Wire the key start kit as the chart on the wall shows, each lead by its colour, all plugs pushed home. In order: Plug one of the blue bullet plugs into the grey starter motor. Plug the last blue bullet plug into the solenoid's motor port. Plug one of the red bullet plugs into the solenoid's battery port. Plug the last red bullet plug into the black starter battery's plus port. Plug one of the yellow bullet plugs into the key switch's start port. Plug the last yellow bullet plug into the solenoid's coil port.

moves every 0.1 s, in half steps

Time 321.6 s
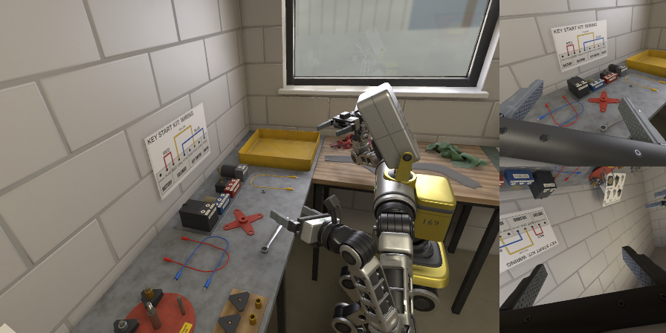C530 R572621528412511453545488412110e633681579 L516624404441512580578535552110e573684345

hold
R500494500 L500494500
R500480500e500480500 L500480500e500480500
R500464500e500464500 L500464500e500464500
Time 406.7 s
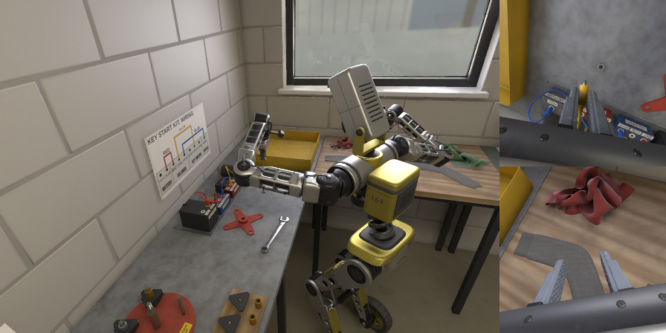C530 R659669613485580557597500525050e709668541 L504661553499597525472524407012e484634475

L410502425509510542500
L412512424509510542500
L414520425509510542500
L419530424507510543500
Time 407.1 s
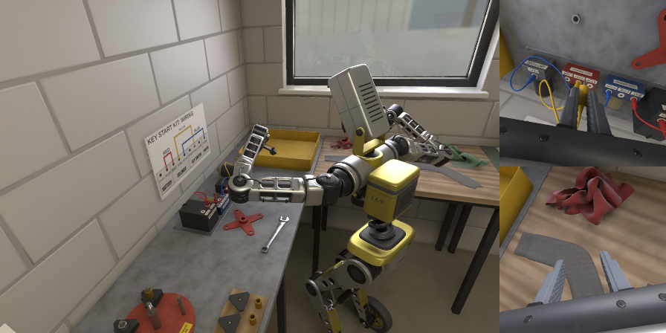C530 R659669613485580557597500525050e709668541 L483664535468589534457518412012e480636453

L423540426507510543500
L423550434506508546500
L422558444505508544500
L418562463504506538500
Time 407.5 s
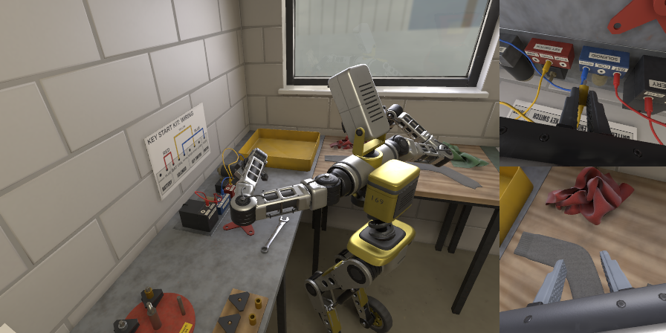C530 R659669613485580557597500525050e709668541 L468673523447575540448508415012e483642431

L416566481502506532500
L420564502503504522500
L433556518502502511500
L454538521501500504500
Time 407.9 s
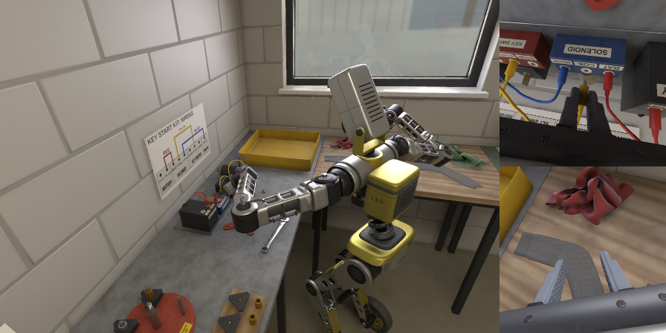C530 R659669613485580558597500525050e709668541 L452686522436564543445500417012e484646427

L472522516e493498519
L488510508e497496509
hold
hold
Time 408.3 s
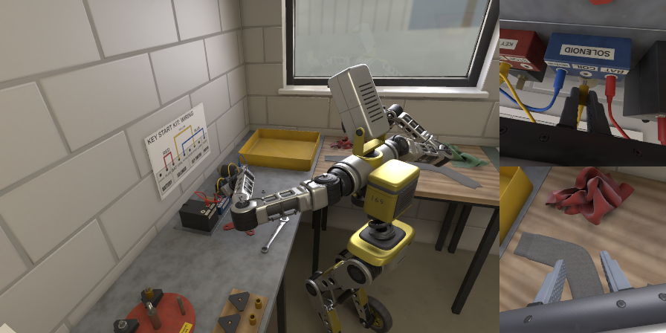C530 R659669613485580558597500525050e709668541 L448690524436564542445500417012e484646429

L498498501
L498500501
L499506503
L499512503502498499500
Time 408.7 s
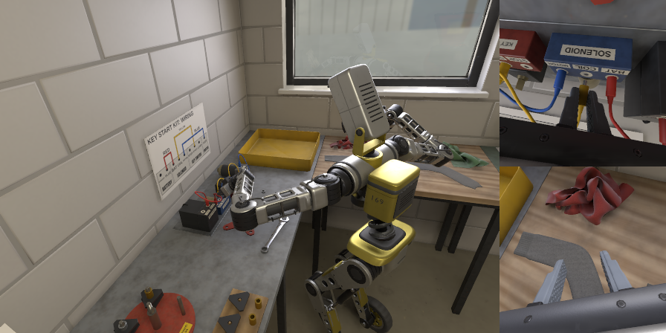C530 R659669613485580558597500525050e709668541 L448690525436564542445500417012e484647429

L499516503
L498516501
L500518500
L503518501
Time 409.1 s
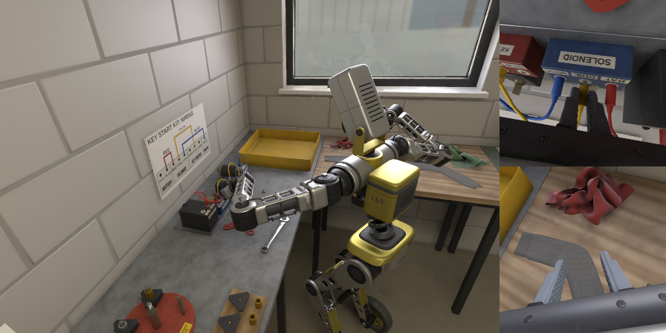C530 R659669613485580558597500525050e709668541 L448693525435563542446500416012e483647430

L501522502
L501526502499502498500
L501526502
L500518500
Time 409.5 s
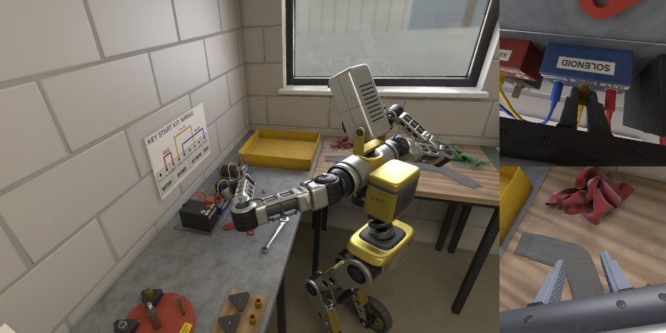C530 R659669613485580558597500525050e709668541 L448695525435562543445500416012e484648430

L500506500
L500496500
L501494502
hold
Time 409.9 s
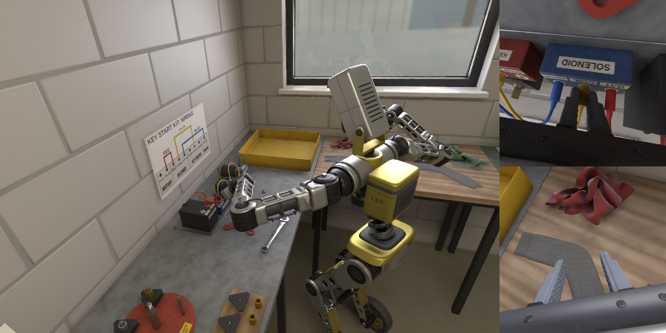C530 R659670613485580557597500525050e709668541 L448695525436564542445500417012e484648430

hold
L503494501501500502514
L503494501501500502510
hold
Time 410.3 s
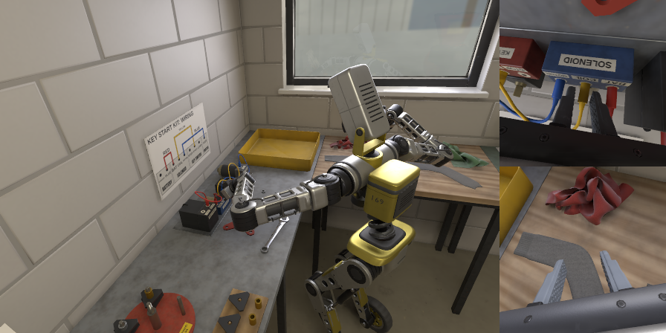C530 R659669613485580558597500525050e709668541 L448694525435563543445500417022e484648430

L499502498
L508494494
L526482488
L553466486499500496500
